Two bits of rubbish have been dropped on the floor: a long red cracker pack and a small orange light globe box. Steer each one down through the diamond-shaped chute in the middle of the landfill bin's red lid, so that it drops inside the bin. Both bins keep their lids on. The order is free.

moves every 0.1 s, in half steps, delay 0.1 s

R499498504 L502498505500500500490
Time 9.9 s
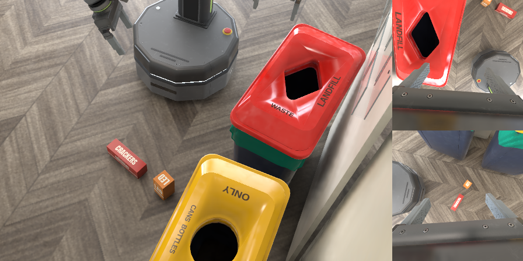C557 R452761505540591491489495401110e430743576 L566745521500600500408500540110e618686573

L494508500497502503500
L480524491493504508500
L465542479489508513500
L451552470486510514500
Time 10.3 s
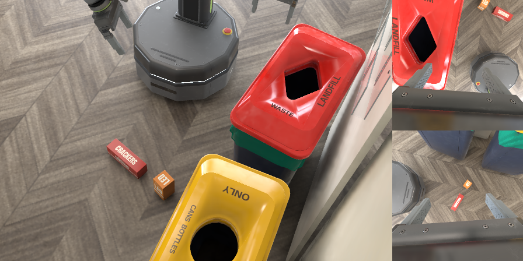C557 R452761505540591491489495401110e430743576 L563749519496600497409497542100e619695571

L440558466486510516500
R499498502 L435564462484510516500
L431566461484510516500
L429564460486510516500
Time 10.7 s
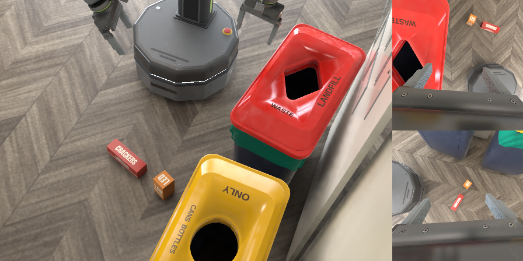C557 R452761505540591491489495401110e430743576 L550763511483598487414492550100e614727564

L429562462486510514500
L429562462485510512500
L429562462485508512500
L429562462486508510500
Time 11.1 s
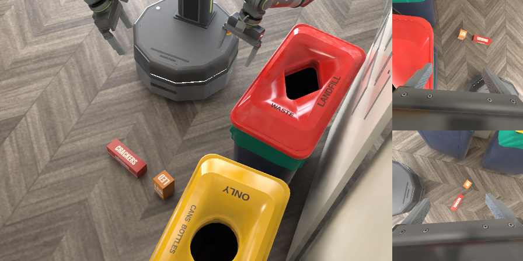C557 R452761505540591491489495401110e430743576 L534777502472594479419488557100e598754561

L429560462487508508500
L428560464487508508500
L428560464487508508500
L428560464487508506500
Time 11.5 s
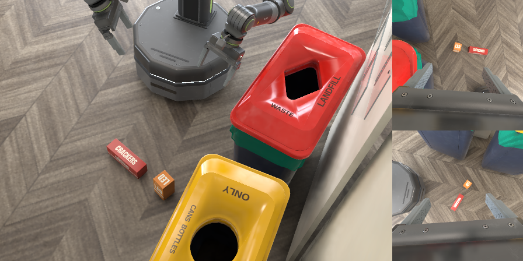C557 R452761505540591491489495401110e430743576 L519791493464589473423488563100e579771562

L428560464488506504500
L428560464488506504500
L430558465488506504500
L432556465489506502500
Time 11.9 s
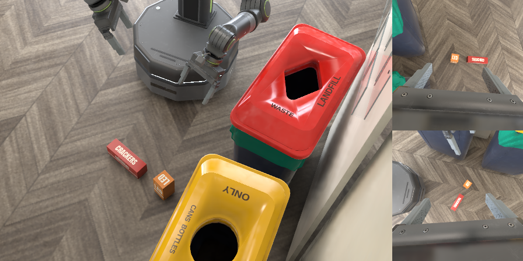C557 R452761505540591491489495401110e430743576 L502805485459585467428491568100e560780564

L437552469489506502500
L442548471489504500500
L450542474489504500500
L455538478491504501500
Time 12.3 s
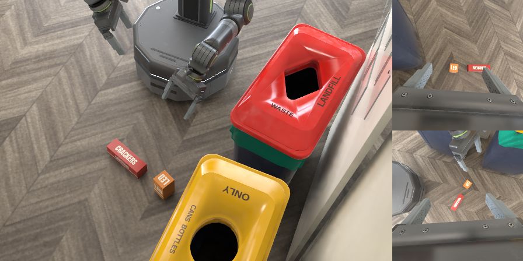C557 R452761505540591491489495401110e430743576 L488816478457582463431496572100e545782564

L460532482491502501500
L464528483492502499500
L475518491
hold
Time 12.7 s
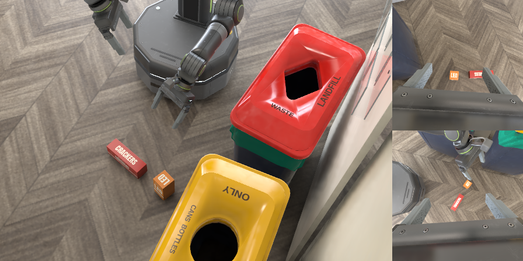C557 R452761505540591491489495401110e430743576 L480824474456580460433500574100e536781563

L499498502
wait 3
L499496502
L499494502
hold
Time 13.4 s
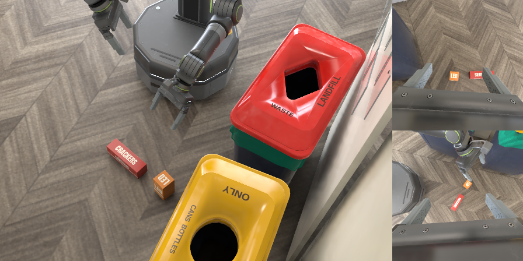C557 R453761505540591491489495401110e430743576 L479824474456580460432500574100e535781563

hold
hold
R499502504 L499500502
R499510504e498508499 L499508502e497508497
R499520504e499520497 L499520502e497522497
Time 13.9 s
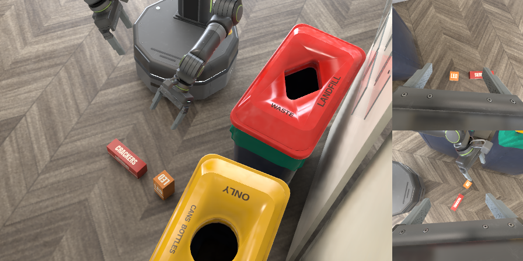C557 R452761505540591491489495401110e430743576 L479824474456580459432500574100e535781563

R499530502e497530497 L499530502e497532497
R499538502e499536497 L499538502e497538497
R499548502e498542499 L499546502e497540497
R499554504e499546502 L499552502e496540499
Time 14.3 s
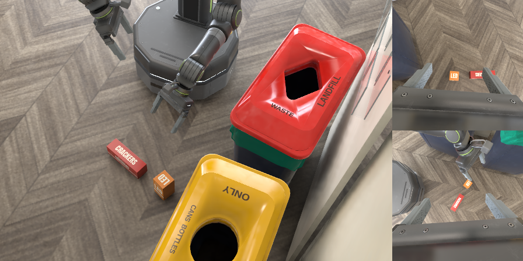C557 R452768505540591491489495401110e430750576 L479831474456580459432500574100e535788563

R501546504e500542500 L499546502e497538497
R501538503e498538499 L499540502e497538497
R499536502e499536497 L499536502e497538497
R499540502e498538499 L499538502e497538497
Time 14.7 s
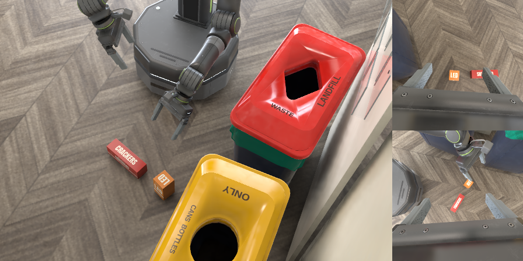C557 R452779505540591491489495401110e431760577 L479842474456580459432500574100e535797563

R499538504e498536499 L499536502e499538497
R499538504e498538499 L499538502e499538497
R499540502e498538499 L501540503e499538497
R499538502e499536497 L501538503e499538497
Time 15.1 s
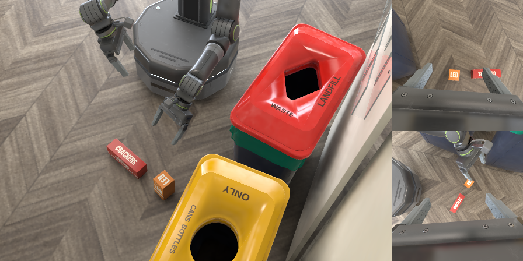C557 R452788505540591491489495401110e430769577 L479851474456580459432500574100e535806563

R499536502e499536497 L499536502e497538497
R499536504e499538497 L499536502e497538497
R499538504e498538499 L499536502e497538497
R499540502e498538499 L500538500e497538497
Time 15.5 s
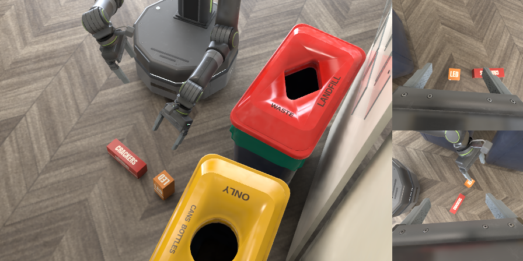C557 R452797505540591491489495401110e430778577 L479860474456580459432500574100e535815563

R499538502e499538497 L500538500e498538495
R499538502e498538499 L499538502e499540497
R499540502e498538499 L499538502e499540497
R499536502e499536497 L499536502e499540497
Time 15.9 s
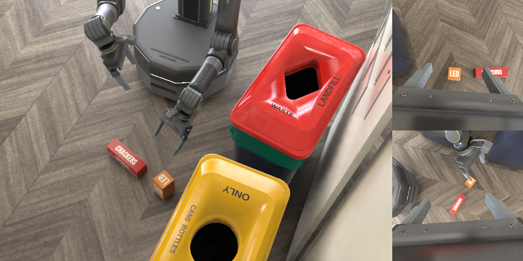C557 R452806505540591491489495401110e430787576 L479869474456580459432500574100e535824563

R499526502e497530497 L499524502e499538496
R501512504e497518497 L500512500e499522496
hold
R499498502 L499498502
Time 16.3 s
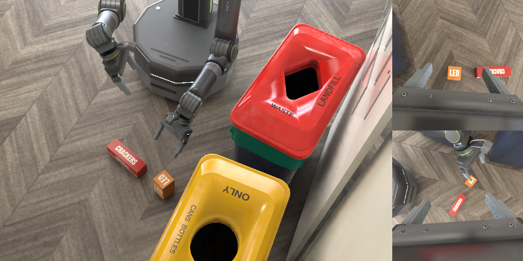C557 R452812505540591491489495401110e430794576 L479875474456580460432500574100e535832562

hold
R499502502
hold
hold
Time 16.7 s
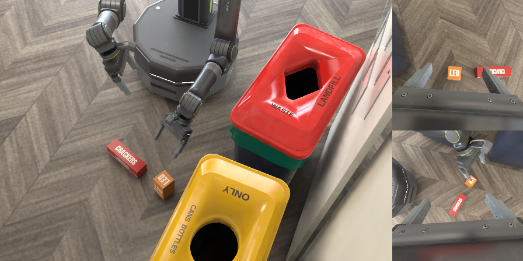C557 R452812505540591491489495401110e430793576 L479875474456580459432500574100e535832563

R499506502e498506499 L499506502e499506497
R499516502e498516499 L499516502e499516497
R499528502e498526499 L500526500e499526497
R499536502e498536499 L500536500e499534497
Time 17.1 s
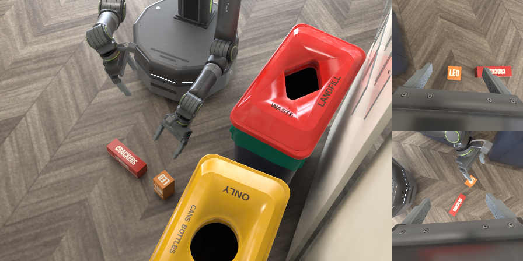C557 R452814505540591491489495401110e430795576 L479877474456580459432500574100e535834563

R499546502e500542500 L500544500e499540497
R499554502e499546502 L499552502e496542499
R499548502e499544502 L499546502e498540499
R501540504e498540499 L499540502e498540499
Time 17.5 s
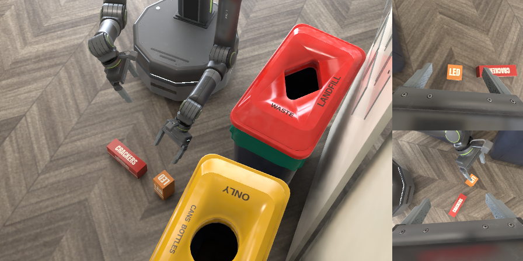C557 R452824505540591491489495401110e430805576 L479887474456580459432500574100e535842562

R501536503e498538499 L500536500e499540497
R499540502e498540499 L500540500e499540497
R499540502e498540499 L500540500e499540497
R499540502e498540499 L499540502e498540499
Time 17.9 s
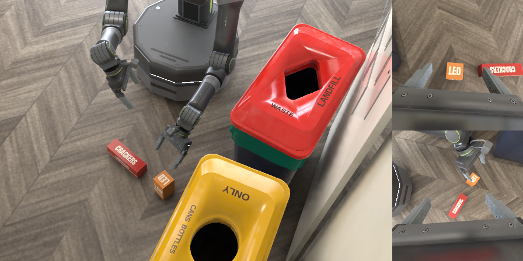C557 R452834505540591491489495401110e430814576 L479896474456580459432500574100e535852562

R499540502e498540499 L499540502e498540499
R499538502e498538499 L501538503e498540499
R499538502e498538499 L502538501e499540497
R499538502e498540499 L500538500e499540497
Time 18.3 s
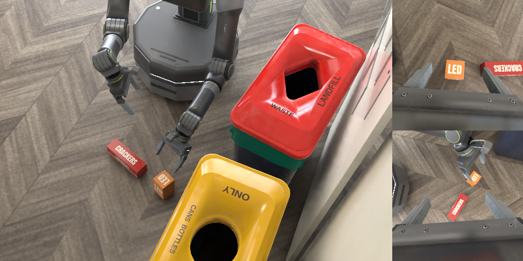C557 R452843505540591491489495401110e430823576 L479906474456580459432500574100e535861563

R499542502e498542499 L500540500e499540497
R499542502e498542499 L499540502e498540499
R499540502e498540499 L499538502e498540499
R499538502e498540499 L499538502e498540499
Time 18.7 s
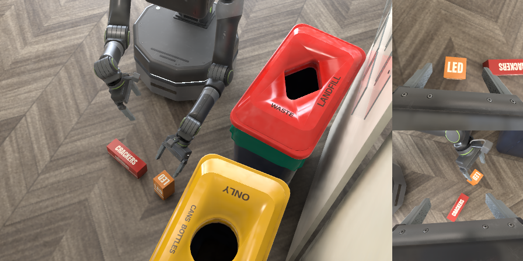C557 R452852505540591491489495401110e430833576 L479915474456580459432500574100e535870562

R499538502e498540499 L500538500e499540497
R499536502e499538497 L500536500e499540497
R499528502e497534497 L500528500e501540498
R499516502e499522497 L500516500e501528498
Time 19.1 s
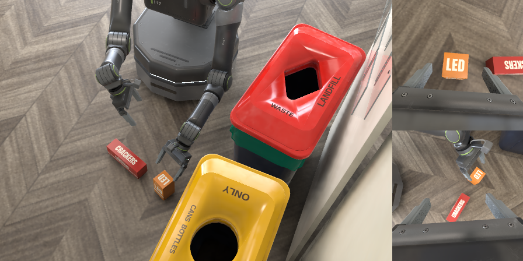C557 R452861505540591491489495401110e430842576 L479924474456580460432500574100e535879562

hold
hold
hold
hold
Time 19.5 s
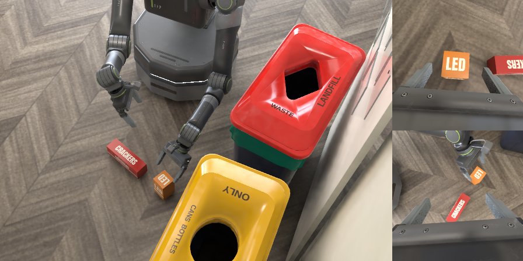C557 R452863505540591491489495401110e430844576 L479926474456580459432500574100e535883562

hold
L494522494
L486544486
L483556483
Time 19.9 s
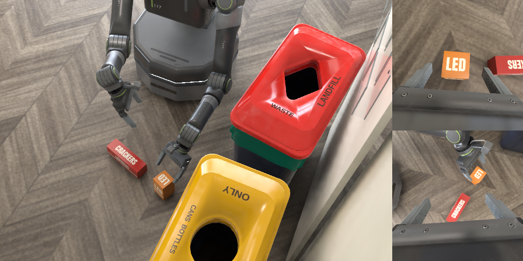C557 R452863505540591491489495401110e430844576 L479928473456580459432500574100e534882562

L483554481
L487550483
L488544485
L489536490
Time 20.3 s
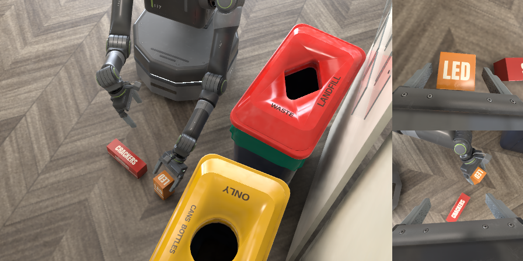C557 R452863505540591491489495401110e430844576 L475940469456580460433500574100e528878556

L489526494
L494512498
L500502500
hold
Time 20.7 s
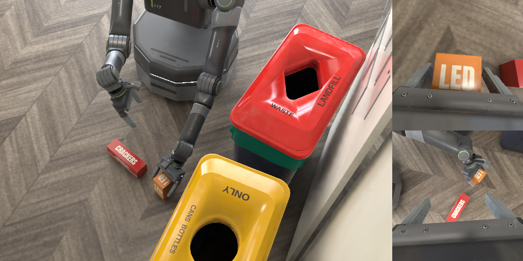C557 R452863505540591491489495401110e430844576 L473947467456580460433500574100e523872551

hold
hold
hold
L501496503500502500497
hold
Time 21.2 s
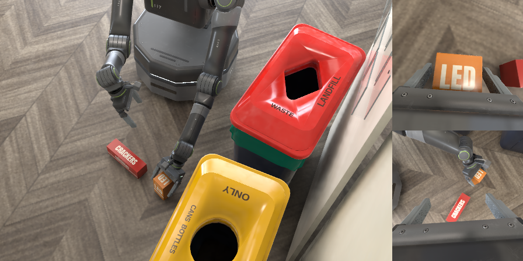C557 R452863505540591491489495401110e430845576 L473947467456580460433500574100e523872551

hold
L499496502500500500497
hold
L499496502500500500497
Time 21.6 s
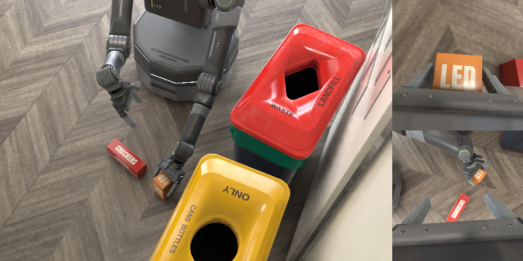C557 R452863505540591491489495401110e430845576 L473947467455580460433500574094e523872551

hold
L501498503498500499497
L501498503
L501496503500500500497
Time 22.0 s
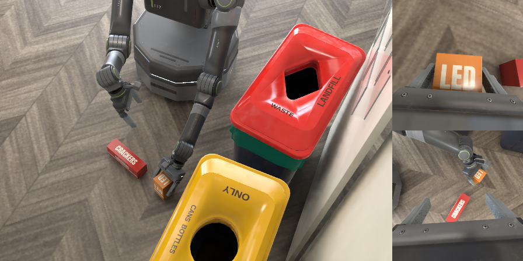C557 R452863505540591491489495401110e430845576 L473947467455580460433500574088e523872551

hold
L500496500500498500497
hold
L499496502500500500497
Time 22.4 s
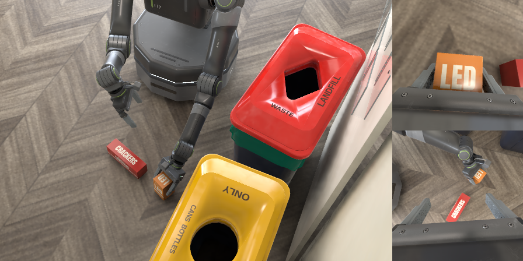C557 R452863505540591491489495401110e430845576 L473947467456580460433500574082e523872551

hold
L501496503500500500497
hold
L501498503498500499497
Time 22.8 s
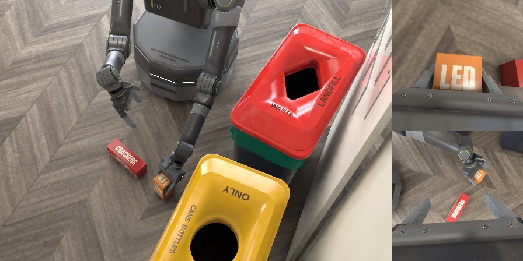C557 R452863505540591491489495401110e430845576 L473947467455580460433500574076e523872551

hold
L499496502500500500497
hold
L499496502500500500497
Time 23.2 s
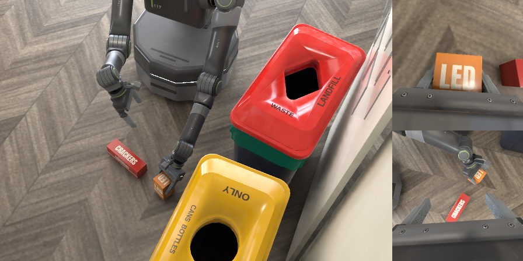C557 R452863505540591491489495401110e430845576 L473947467456580459433500574070e523872551

hold
L501498503500500500497
hold
L502496501500500500497
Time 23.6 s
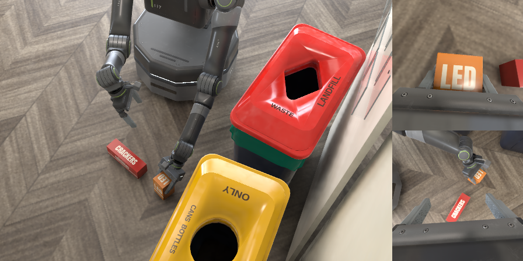C557 R452863505540591491489495401110e430845576 L473947467455580460433500574065e523872551

hold
L499496502
hold
hold
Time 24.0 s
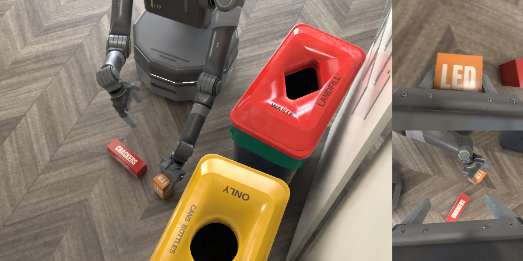C557 R452863505540591491489495401110e430845576 L473947467456580460433500574064e523872551

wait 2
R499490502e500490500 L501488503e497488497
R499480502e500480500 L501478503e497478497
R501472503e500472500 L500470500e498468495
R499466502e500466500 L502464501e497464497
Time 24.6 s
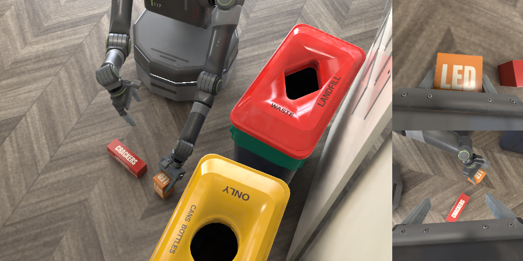C557 R452860505540591491489495401110e430842576 L473944467455580460433500574064e523870551

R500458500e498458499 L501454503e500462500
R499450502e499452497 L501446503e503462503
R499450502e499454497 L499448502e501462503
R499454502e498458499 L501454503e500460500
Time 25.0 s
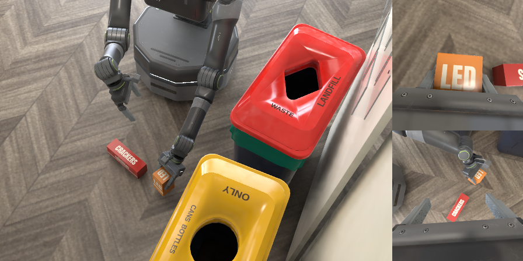C557 R452851505540591491489495401110e430834576 L473934467455580459433500574064e524863552

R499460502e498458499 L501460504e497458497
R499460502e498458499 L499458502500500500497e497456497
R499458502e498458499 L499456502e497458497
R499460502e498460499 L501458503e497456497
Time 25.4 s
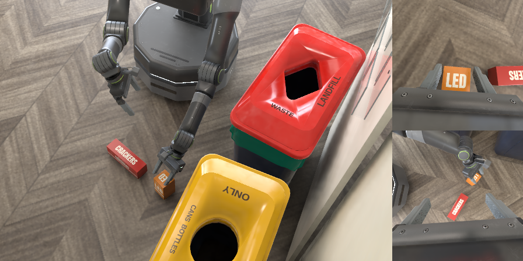C557 R452842505540591491489495401110e430825576 L473925467455580460433500574062e524854552

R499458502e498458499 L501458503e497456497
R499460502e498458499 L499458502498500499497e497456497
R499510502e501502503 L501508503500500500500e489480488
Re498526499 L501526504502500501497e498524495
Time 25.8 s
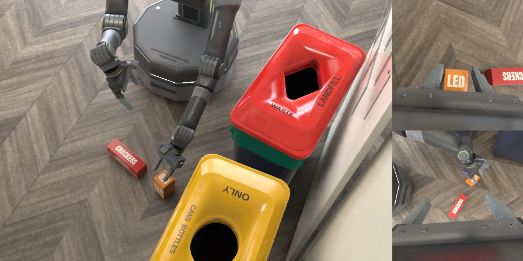C557 R452834505540591491489495401110e430816576 L473917467455580459433500574056e524846552

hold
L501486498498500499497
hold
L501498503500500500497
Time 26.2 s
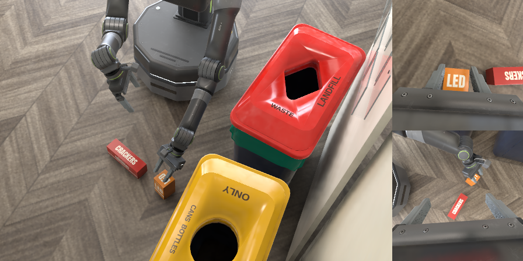C557 R452838505540591491489495401110e430820576 L473921467456580460433500574050e524849552

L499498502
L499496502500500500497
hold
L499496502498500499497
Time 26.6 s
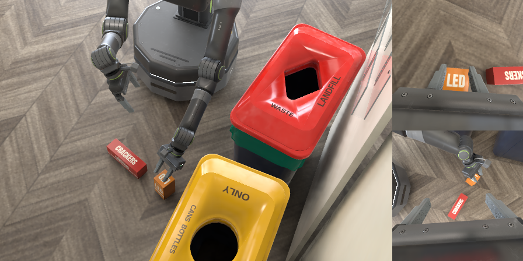C557 R452838505540591491489495401110e430820576 L473921467456580460433499574044e524849552

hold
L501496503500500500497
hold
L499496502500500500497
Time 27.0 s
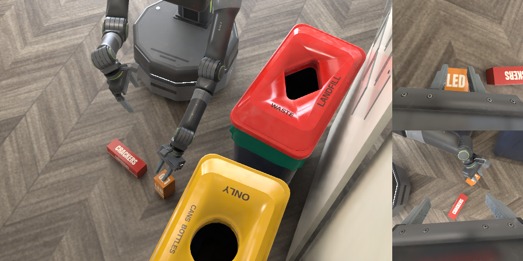C557 R452838505540591491489495401110e430820576 L473921467456580460433500574038e524849552

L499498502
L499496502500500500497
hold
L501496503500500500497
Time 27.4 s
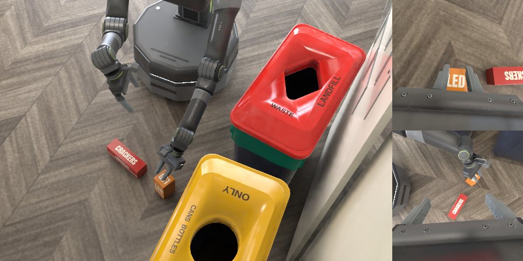C557 R452838505540591491489495401110e430820576 L473921467456580460433500574032e524849552

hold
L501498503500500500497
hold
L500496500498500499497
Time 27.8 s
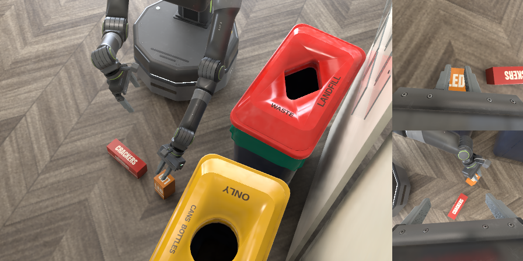C557 R452838505540591491489495401110e430820576 L473921468456580460433499574025e524849552

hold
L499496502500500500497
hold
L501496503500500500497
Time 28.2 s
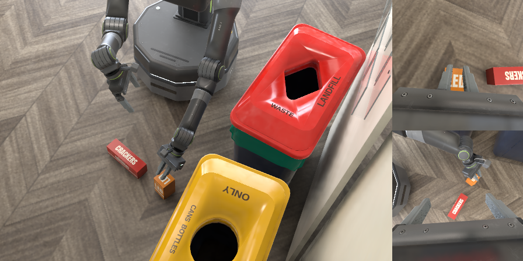C557 R452838505540591491489495401110e430820576 L473921467456580460433500574019e524849552

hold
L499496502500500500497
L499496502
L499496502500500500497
